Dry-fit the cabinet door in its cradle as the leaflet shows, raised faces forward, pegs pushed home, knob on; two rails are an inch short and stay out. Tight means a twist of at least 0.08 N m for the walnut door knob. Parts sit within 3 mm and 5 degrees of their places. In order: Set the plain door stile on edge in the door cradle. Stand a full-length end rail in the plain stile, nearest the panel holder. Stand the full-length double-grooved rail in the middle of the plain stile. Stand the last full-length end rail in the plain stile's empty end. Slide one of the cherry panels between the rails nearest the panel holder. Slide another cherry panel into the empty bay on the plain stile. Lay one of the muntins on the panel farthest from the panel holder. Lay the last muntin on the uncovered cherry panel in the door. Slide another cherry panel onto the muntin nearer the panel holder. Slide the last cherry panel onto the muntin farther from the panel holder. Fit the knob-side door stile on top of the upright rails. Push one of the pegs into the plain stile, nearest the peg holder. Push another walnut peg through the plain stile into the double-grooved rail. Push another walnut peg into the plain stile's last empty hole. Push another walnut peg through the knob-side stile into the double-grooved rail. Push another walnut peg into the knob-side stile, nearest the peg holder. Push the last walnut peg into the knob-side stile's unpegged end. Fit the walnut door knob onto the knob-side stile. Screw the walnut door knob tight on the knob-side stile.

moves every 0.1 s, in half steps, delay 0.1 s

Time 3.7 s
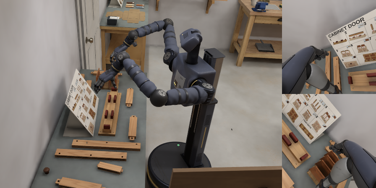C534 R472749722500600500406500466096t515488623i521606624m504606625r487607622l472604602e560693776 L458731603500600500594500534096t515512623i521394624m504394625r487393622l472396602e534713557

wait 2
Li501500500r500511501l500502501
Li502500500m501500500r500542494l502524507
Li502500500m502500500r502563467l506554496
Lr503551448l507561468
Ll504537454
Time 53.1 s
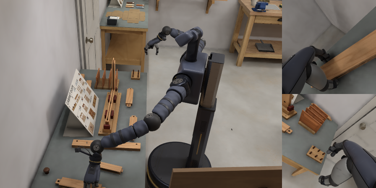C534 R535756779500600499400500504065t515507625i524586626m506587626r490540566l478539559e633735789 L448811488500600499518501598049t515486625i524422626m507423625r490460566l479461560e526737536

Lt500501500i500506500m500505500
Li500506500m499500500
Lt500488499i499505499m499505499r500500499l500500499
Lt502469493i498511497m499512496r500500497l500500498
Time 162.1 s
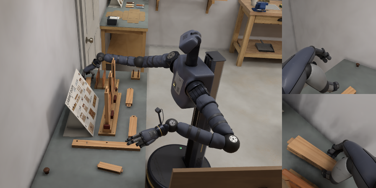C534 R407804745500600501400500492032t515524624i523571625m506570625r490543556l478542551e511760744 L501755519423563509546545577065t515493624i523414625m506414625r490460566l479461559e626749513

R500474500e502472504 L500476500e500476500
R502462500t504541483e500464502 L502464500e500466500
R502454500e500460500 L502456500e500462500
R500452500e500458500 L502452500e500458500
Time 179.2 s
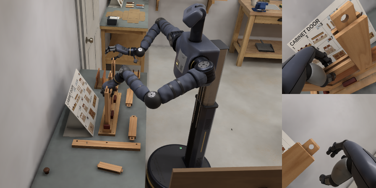C534 R454733714418556510444420479058t515510624i524583625m506583625r490540566l478539559e548692776 L460761627500600505600500496017t516470624i523438626m506438625r490457556l478458551e526714554

R483540524495504474500 Lt500501500i500501500m500501500
R478554535492506465500 Lt500501500i500498500m500498500
R475564541491508459500 L500498500t500502500i499497500m500497500
R474570546491508457500 L500474500t500503500i499496500m500496500
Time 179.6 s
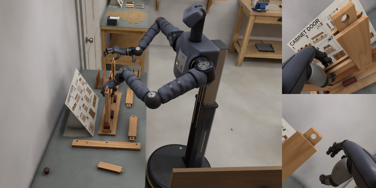C534 R451743720431572510428433485058t515510624i524583625m506583625r490540566l478539559e548691776 L460761627500600505600500496021t515472625i523436626m506436625r490457556l478458551e526714554

R472570546491508457500 L500444500t500507500i500491500m500492500r500501502l500501501e490466497
R474568546491508459500 L500418500t500514499i500485499m500485500r500502506l501503503
R475568543491508459500 L500404500t500514499i501485499m500485500r500501504l500501504
R475566541491508459500 L499398496r500501503l500501503
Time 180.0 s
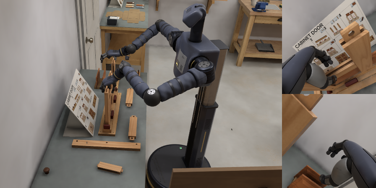C534 R445760730458591508409459494058t515510624i524583625m506583625r490540566l478539559e547700775 L460747627500600505600500496042t515482624i523424626m507424625r490459559l479460553e524706553

R475564539491506461500 L500400488500498500500t500505500r500501505l500501506
R476560537491506463500 L504410467502494500500e503452477
R478556533492506467500 L507422443506490497500r500500504e515462460
R485544524495504474500 L510440420508484497500e526478448
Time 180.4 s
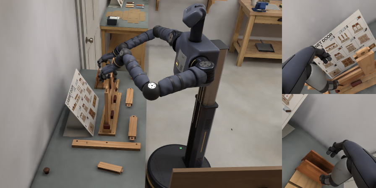C534 R441774739487599503401487501058t515510624i524583625m506583625r490540566l478539559e541710771 L461726623500600506600500500057t515489624i524418625m507418625r490460565l478461559e525696548

R490532515496502482500 L514462405508478497500e535484439
R495514509499502490500 L517486399505470495500r500500501
R500504502 L522506400503462494500
L522526404501460494500
